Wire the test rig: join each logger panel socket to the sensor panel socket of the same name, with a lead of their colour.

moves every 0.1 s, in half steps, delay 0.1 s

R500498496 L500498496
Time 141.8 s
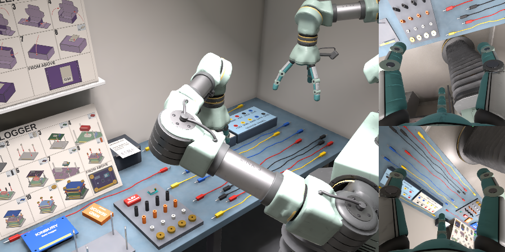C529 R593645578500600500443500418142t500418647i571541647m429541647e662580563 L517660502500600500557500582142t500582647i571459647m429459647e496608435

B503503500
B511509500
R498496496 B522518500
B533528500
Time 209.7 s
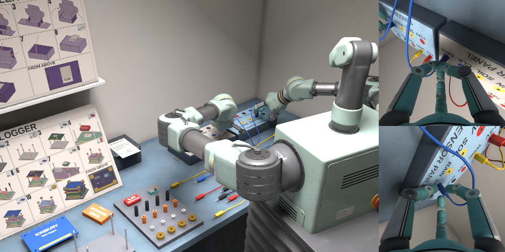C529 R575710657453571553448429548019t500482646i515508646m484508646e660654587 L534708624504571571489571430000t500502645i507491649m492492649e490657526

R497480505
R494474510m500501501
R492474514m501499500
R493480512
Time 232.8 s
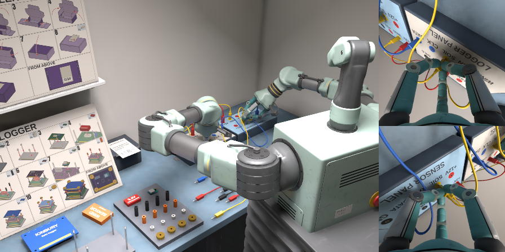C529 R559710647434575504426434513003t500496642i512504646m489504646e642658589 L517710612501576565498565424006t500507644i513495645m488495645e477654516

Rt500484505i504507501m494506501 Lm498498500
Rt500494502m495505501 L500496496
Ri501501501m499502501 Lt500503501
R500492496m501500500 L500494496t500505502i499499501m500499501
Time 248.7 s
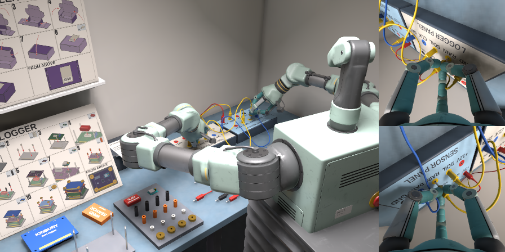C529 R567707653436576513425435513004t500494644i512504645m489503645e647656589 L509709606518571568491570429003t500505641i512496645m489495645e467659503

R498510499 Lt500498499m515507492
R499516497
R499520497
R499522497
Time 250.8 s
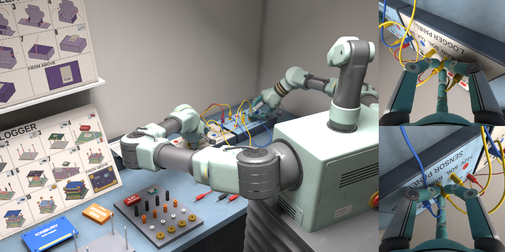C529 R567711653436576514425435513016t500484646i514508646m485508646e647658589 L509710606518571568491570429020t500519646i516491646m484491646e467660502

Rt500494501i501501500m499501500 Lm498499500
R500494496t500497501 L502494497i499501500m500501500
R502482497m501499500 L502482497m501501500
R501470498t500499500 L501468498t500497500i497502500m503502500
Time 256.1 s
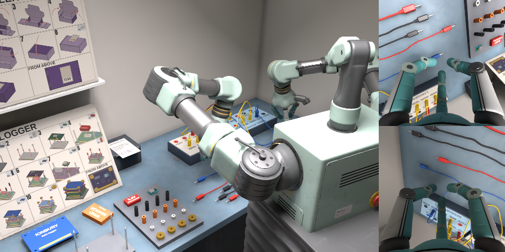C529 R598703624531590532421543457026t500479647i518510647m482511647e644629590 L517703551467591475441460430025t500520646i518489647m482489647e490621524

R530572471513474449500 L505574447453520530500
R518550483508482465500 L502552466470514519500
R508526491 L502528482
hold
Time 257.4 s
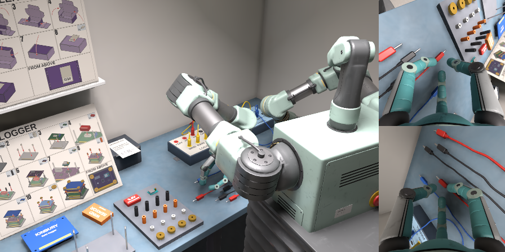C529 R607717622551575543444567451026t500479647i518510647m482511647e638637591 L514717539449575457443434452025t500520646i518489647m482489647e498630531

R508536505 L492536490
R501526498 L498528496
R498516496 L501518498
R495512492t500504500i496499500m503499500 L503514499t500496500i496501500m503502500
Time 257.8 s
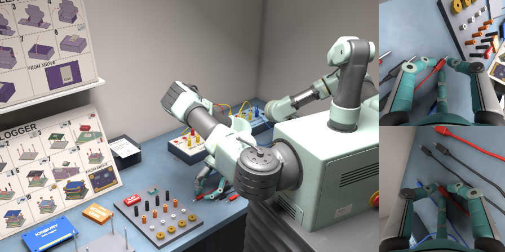C529 R611723625551575543444567451025t500479647i518509647m482510646e641642591 L512723536449575457443434452024t500520646i518490646m482490646e495635530

R497512493t500505500i495500500m504500501 Li496500501m504500501
Rt500505500 Lt500496500
R499506497t500505500i496502501m504502501 L498506499t500496500i497498501m504498501
Rt500505500i496502501m504502501 Lt500496500i496498501m504498501
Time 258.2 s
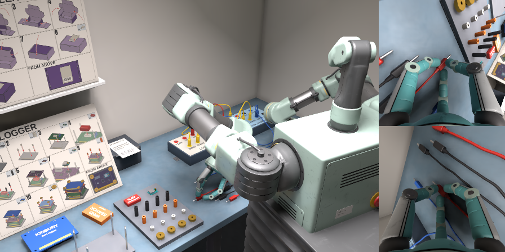C529 R610724625550574544444567451015t500484647i514504645m486504645e640644591 L512724537449575458443434452014t500517646i514496645m486496645e496637531

Rt500505500m504502501 Lt500496500i498496501m502496501
Rt500501500i499504501m501504501 Lt500499500
Rt500505497i493500497m507500497 Lt500495497i494499497m507499497
Rt500510494i487497493m512497493 Lt500491495i488502494m513502494
Rt500513493i484495491m516495491 Lt500488493i484504491m516504491
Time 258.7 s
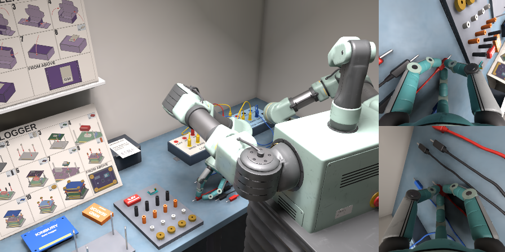C529 R610725625550574544444567451009t500488647i512503645m488503645e639644591 L512725537449575458443434452009t500513646i512498645m488498645e496637531

R502500497 L499500497i485504492m515504492
R500488496t500511494m514495492 L499486497
R499470494 L501468498t500491495
R495434492t500508496m515495492 L504434500t500493497i485505492m515505492
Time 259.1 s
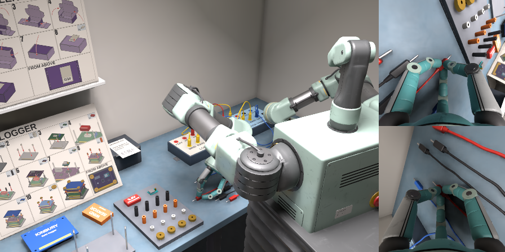C529 R610724625551574544444567451006t500490645i511503645m489503645e639643591 L512725537449575457443434452006t500510644i512498644m489498644e496637531

R494408491t500504498i484494491m516495491 L508410503t500497499i484505492
R496420491 L507422500i484505491m516505491
R498456492
Ri484495491
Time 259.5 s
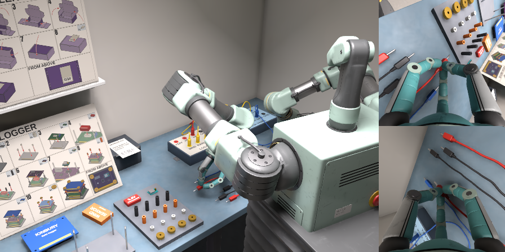C529 R609711624550575544444567451005t500493644i511503645m489503645e641633590 L513711537449575458443434451005t500508643i511498645m489497645e497624530

Li483504491
Ri483495491
Rm517495491 Lm517504491
Lt500497499
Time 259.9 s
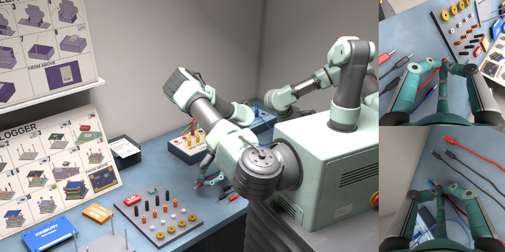C529 R609711624550575543444567451005t500493644i511503645m489503645e641633590 L513711538449575457443434452005t500508643i511497645m489497645e497624530

Ri483495490
Rt500503499m517496490 Li483504490
Lt500498499i482504490
Ri482496490m518496490 Lm518504490
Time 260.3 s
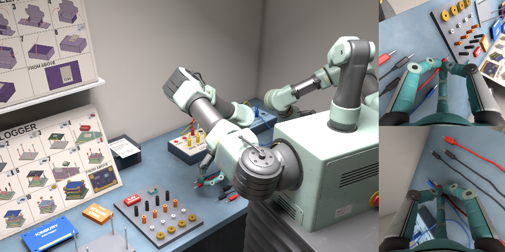C529 R609711624550575544444567451005t500493644i511503645m489503645e641633590 L513711537449575457443434452005t500508644i511497645m489497645e497624530

hold
hold
R490476496494506513500 L496476510513494494500e476488482
R479456499490512527500m517497491 L493452526525488487500i482503490e456470465
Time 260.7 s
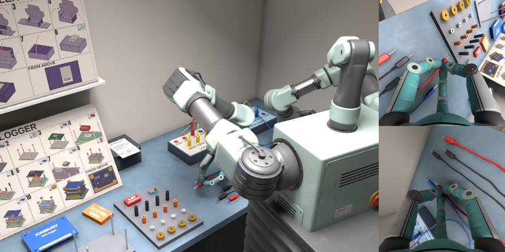C529 R609711624550575544444567451005t500493644i511503645m489504645e641633590 L513711538449575457443434452005t500508643i511497645m489497645e497624530

R467436503485516540500t500502499 L483432550539482479500t500499500e436460448
R456430506483518546500 L474426569544480478500e433464442
R443432512480520551500i482497490m518497490 L464424593549476474500m518503490
R433434517480522556500 L455422614553474472500m519503490
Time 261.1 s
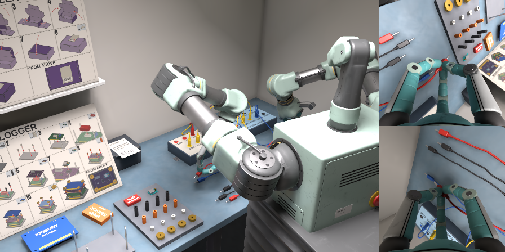C529 R604703624538586534428550452005t500493644i511503645m489504645e647629589 L511702545460586469442450436005t500508644i511497645m489497645e488618522

R422440522477524559500 L446426629556474471500
R413444526476524561500 L442432636558474470500i482503490
R407452529475524562500 L442442636560474471500m518503490
R403460531477524563500 L441454633561472470500
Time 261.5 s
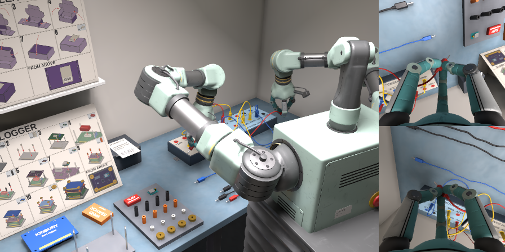C529 R590693628509598518410516459005t500493644i511504645m489504645e649628589 L503690568479598494448484416005t500508644i511497645m489497645e478617513

R402470533477526563500t500501500m518497490 L445468623561472470500i482502490
R404482532477526563500 L450484610561472470500m519503490
R410494531476524561500 L459500592558474470500
R417504528479522557500i481497490 L468514574557476472500i481503490
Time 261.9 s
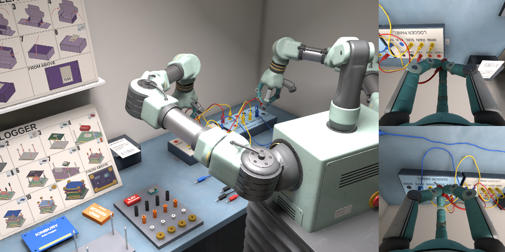C529 R572688634473596504407475474005t500493644i511504645m489504645e646633590 L494683591496596527464524410005t500508644i511496645m489497645e471625508

R428514526482520552500 L475528555552478473500m519503490
R437524522482520548500 L483540539547478477500t500500501
R450534516486516538500i481497489 L492550524538482481500
R460542511489512529500 L499554513530488486500i481503489
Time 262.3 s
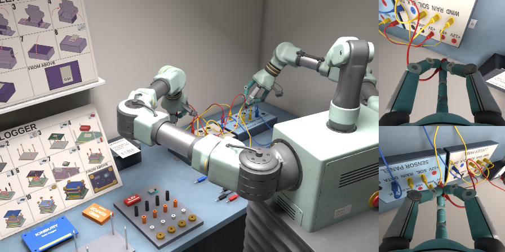C529 R557689639444583498418444491005t500493644i511504645m489504645e642644591 L489687604504583556483556419005t500508644i511496645m489496645e465637503

R474544507496508518500 L501554506517494492500m519503489
R485542502m519498489 L499550502
R493530500 L503534499
R497516498t500508496i485494492m515494492 L504518498
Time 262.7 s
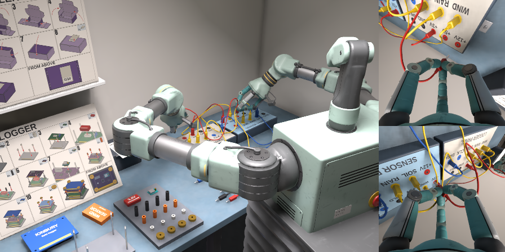C529 R551697641433574497426433498005t500493644i511504645m489504645e639652590 L488696606506575566492567426005t500508644i511496645m489496645e463647500

R499504497 L504504498
hold
Ri484493491 Lt500501500i480502489
hold
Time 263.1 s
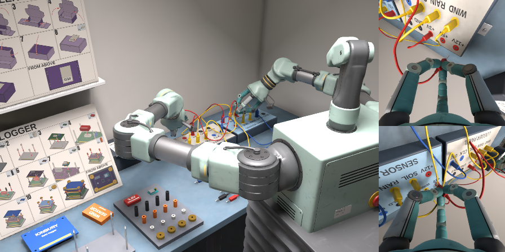C529 R551699641433574498426433498004t500494644i511504645m489504645e639654590 L488699607506575566492567426005t500508644i511496645m489496645e463649500

R502498497m516493491
hold
hold
R502498497
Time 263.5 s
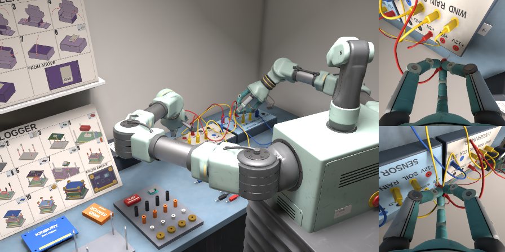C529 R551700641433574498426433498004t500494644i511504645m489504645e639654590 L488699607506575566492567426005t500508644i511496645m489496645e463649500

R505498496
Li481503489
hold
hold
R497488493499500497500 L502512497
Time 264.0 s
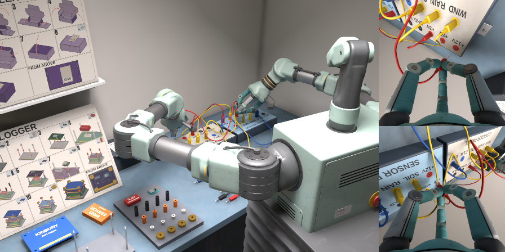C529 R551700641433574498426433498004t500494644i511504645m489504645e639654590 L488699607506575566492567426005t500508644i511496645m489496645e463649500

R494480491500500496500 L502528497
R484480488e477480502 L500536496499500502500
R477494484 L499530497
R479516485 L499518497
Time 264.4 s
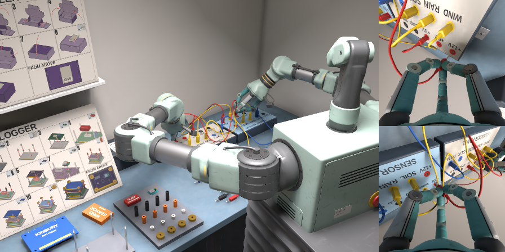C529 R550698640435576498424435498004t500494644i511504645m489504645e638652590 L488704606505575566491566426005t500508644i511496645m489496645e464651500

R487536490 L501514498
R497542493 L501512498
R499532497 L501514498
R500522496 L502520497
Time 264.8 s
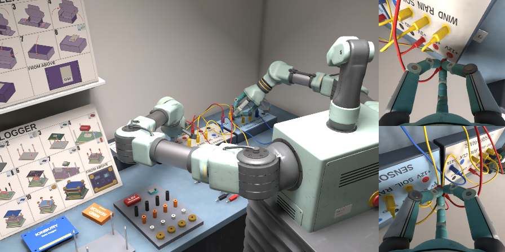C529 R547704639435576498424435498004t500494644i511504645m489504645e636654590 L488707607505575566491566425005t500508644i511496645m489496645e464653500

R502512497 L502522497
R517506499 L502518497
R537502502
R553500505
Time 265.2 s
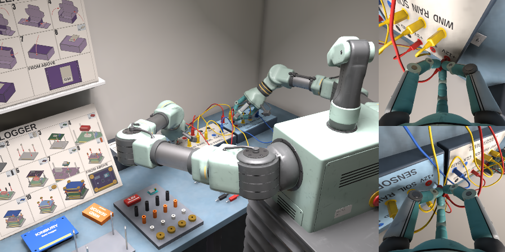C529 R549706639435576498424434498004t500494644i511504645m489504645e636656590 L488710606505575566491567426005t500508644i511496645m489496645e464655500

R559498504
R545498504
R522498502
R487498502
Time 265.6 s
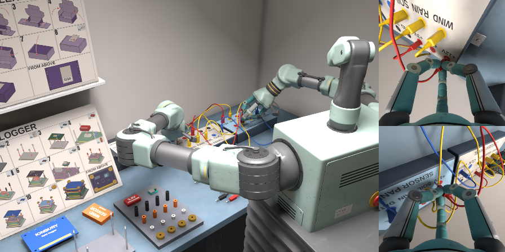C529 R557706640434575498425434498004t500494644i511503645m489505645e644657589 L488710606505575566491567426005t500508644i511496645m489496645e464655500

R466498502
R460496501
R472496499
R487496499
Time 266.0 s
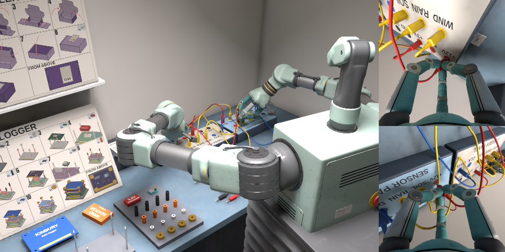C529 R552706640435576498424435498004t500494644i511503645m489504645e639657590 L488710607505575566491567426005t500508644i511496644m489496645e464655500

hold
hold
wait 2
R498498496
hold
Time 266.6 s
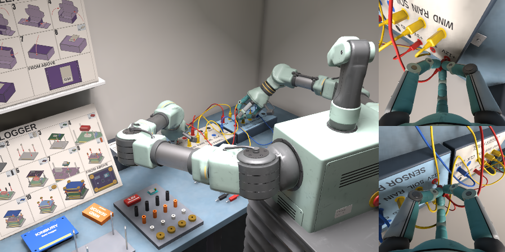C529 R551706641434576498424434498004t500494644i511503645m489504645e638657590 L488710607505575566491567426005t500508644i511496644m489496645e464655500

R498498496
hold
hold
R499496497502500504500
R498496499504500509500
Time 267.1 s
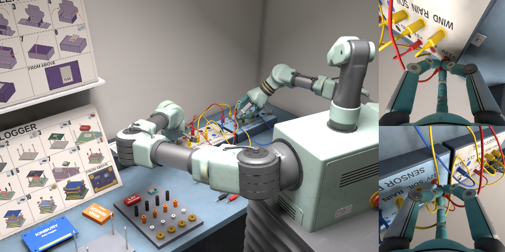C529 R551706640434576498425434498004t500494644i511503645m489504645e637657590 L488710607505575566491567426005t500508644i511496644m489496645e464655500

hold
R501498498
R499506497
R500516496
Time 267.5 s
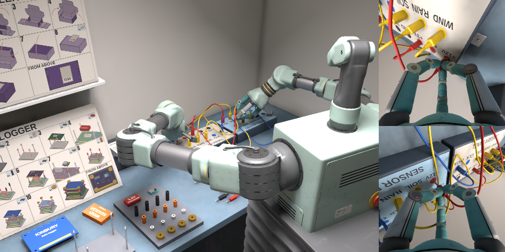C529 R551706641431573499427431497004t500494644i511503645m489504645e639658589 L488710607505575566491566426005t500508644i511496644m489496645e464655500

R499524497
R502528497
R501528498
Lt500499500
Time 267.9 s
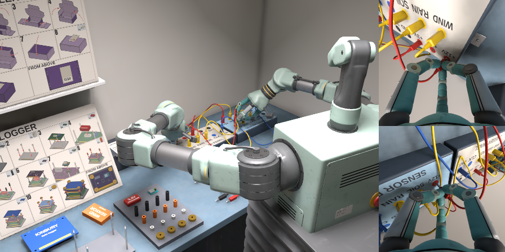C529 R551709640431572499428431497001t500498642i511502645m489504645e639660589 L488710606505575566491567426005t500508644i511496645m489496645e464655500

hold
Rm514494492
R500500496
Rt500495505i501505502m497503502
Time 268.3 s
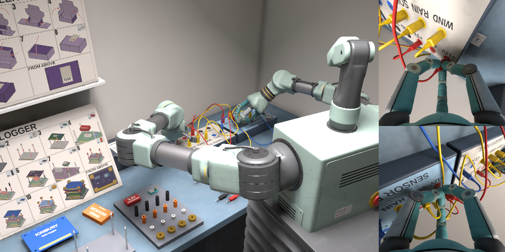C529 R550711641431573499427431497000t500498642i510502645m490504645e638661589 L488710606505575566491566426005t500508644i511496645m489495645e464655500

Rt500496505
Rt500497504
Rt500502502
Rt500505500
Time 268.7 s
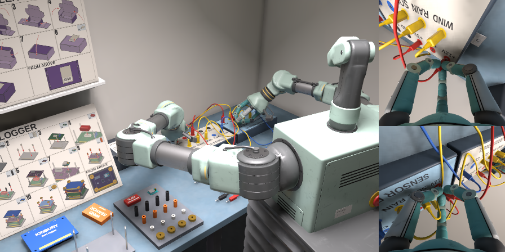C529 R550711640432573499427432497006t500494647i511506646m488506646e638661589 L488710606505575566491566426005t500508644i511496645m489495645e464655500

Rt500505500
Rt500504497i493496497m506497497
Rt500505496i491494496m509495496
Rt500506496i490494495m510494495
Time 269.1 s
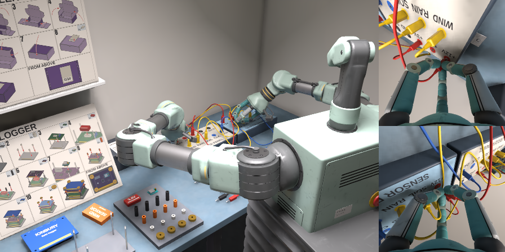C529 R550711640431573499427431497002t500498646i510506646m489507646e638661589 L488710606505575566491566426005t500508644i511496645m489495645e464655500

Rt500507496i490494495m510494495
Rt500507496i490496494m511494494
Rt500507496i488496494m512493494
hold
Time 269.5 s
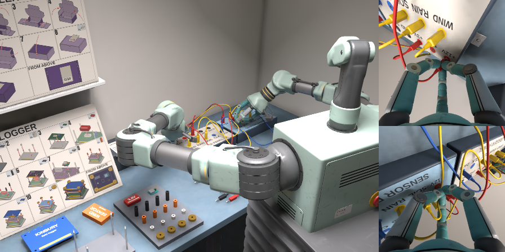C529 R550711640431573499427431497000t500499645i510503646m490506646e638661589 L488710606505575566491566426005t500508644i511496645m489495645e464655500

Rt500508496i487495493m512493493
Rt500509495i486494492m513492492
Rt500510494i484494491m514492491
Rt500511493i483493490m516491490
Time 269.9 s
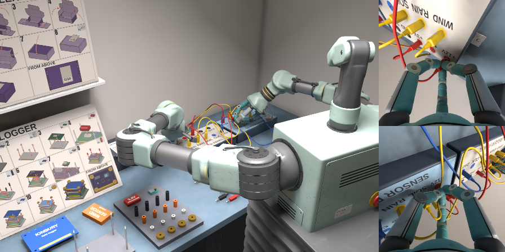C529 R550711640431573499427431497000t500499645i510503646m490506646e638661589 L488710606505575566491566426005t500508644i511496645m489495645e464655500

hold
hold
hold
hold
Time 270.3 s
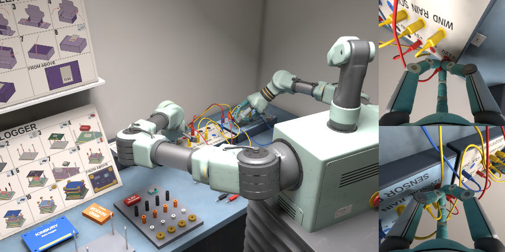C529 R550711640431573499427431497000t500500645i510503646m491506646e638661589 L488710606505575566491566426005t500508644i511496645m489495645e464655500

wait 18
Lm519505489
hold
hold
hold
hold
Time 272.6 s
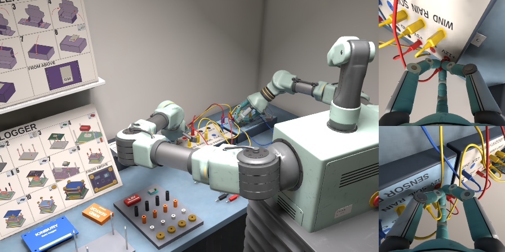C529 R550711640431573499427431497000t500500645i510503646m491506646e638661589 L488710606505575566491566426005t500508644i511496645m489496645e464655500

hold
hold
hold
hold
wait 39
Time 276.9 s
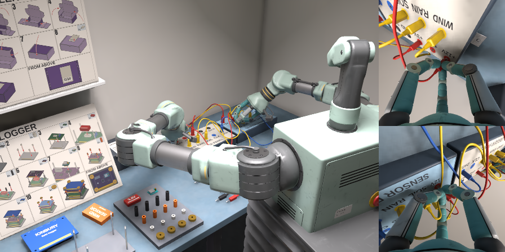C529 R550711640431573499427431497000t500500645i510503646m491506646e638661589 L488710606505575566491566426005t500508644i511496645m489496645e464655500

hold
hold
hold
hold
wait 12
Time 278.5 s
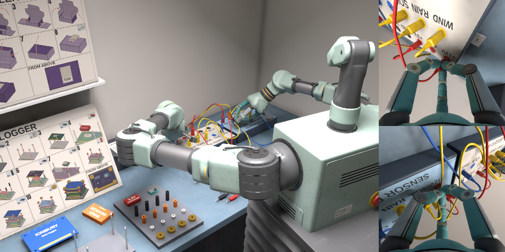C529 R550711640431573499427431497000t500500645i510503646m491506646e638661589 L488710606505575566491566426005t500508644i511496645m489496645e464655500

hold
hold
hold
hold
hold
hold
hold
hold
hold
hold
hold
hold
hold
hold
hold
hold
hold
hold
hold
hold
hold
hold
hold
hold
Rt500510494
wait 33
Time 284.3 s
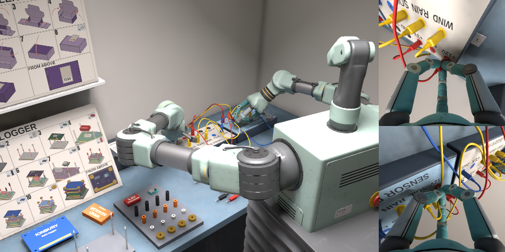C529 R550711640431573499427431497000t500500645i510503646m491506646e638661589 L488710606505575566491566426005t500508644i511496645m489496645e464655500

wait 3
Rm515491490
Rt500504496i487496493m511493493
Rt500492500i497502498m501499498
Rt500483501i505506500m494503500
Rt500483502i506507501m492505501
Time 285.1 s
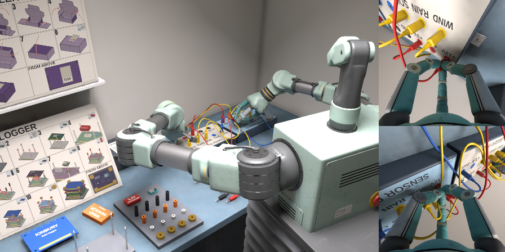C529 R550711640431573499427431497000t500497645i510503646m491505646e638661589 L488710606505575566491566426005t500508644i511496645m489496645e464655500

Ri506506501m492505501
Rm494504501
hold
R501498498500498500500
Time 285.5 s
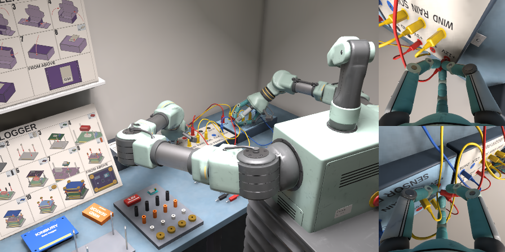C529 R550711640431573499427431497022t500482646i516509646m482510646e638661589 L488710606505575566491566426005t500508644i511496645m489496645e464655500

R499494497504494490500t500498500
R497492498509488482500e462472505
R490486496514482471500
R486484496517480466500m501500500
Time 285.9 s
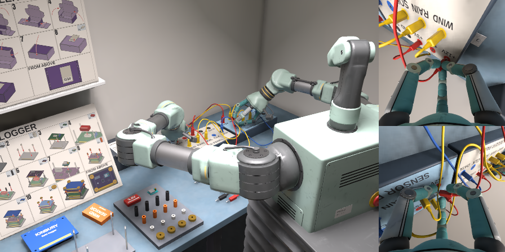C529 R550711640435576498424435494024t500481646i516509646m481511647e636660589 L488710607505575566491566426005t500508644i511496645m489496645e464655500

R481482493516478463500
R479482492517478461500t500501500m501500500
R479484492515478465500m501501501
R481484493516480467500
